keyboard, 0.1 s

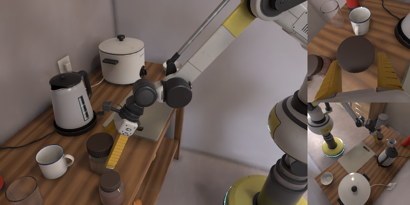R -167 588 536, -54 82 -20, -34 0 94, 111. Camera 644, 0 57 82, 100 -1 0

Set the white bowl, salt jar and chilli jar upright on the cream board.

> x40
